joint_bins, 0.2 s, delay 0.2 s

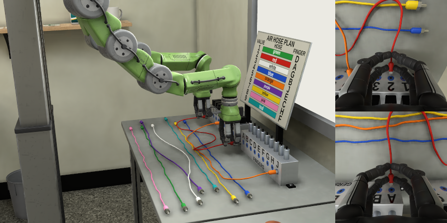R joints -15 31 2 56 145 109 71, 581 -59 847, 0 1 -100, 1 100 1, 0, tips 19 -7 144, 18 5 143, -18 11 146, -18 -12 146. L joints 12 20 31 33 148 101 46, 585 304 847, 0 0 -100, 1 100 0, 0, tips 19 7 144, 18 -5 143, -18 -11 145, -18 11 145. Torso joints 815. Base. Camera 26 -1530 1429, 20 94 -28, 97 -22 -4

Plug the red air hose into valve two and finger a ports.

128 131 127 125 129 126 129 0 128 128 128 128 128 128 128 128 128 128 128 128 128 131 125 126 129 126 129 0 128 128 128 128 128 128 128 128 128 128 128 128 128 128 128 128
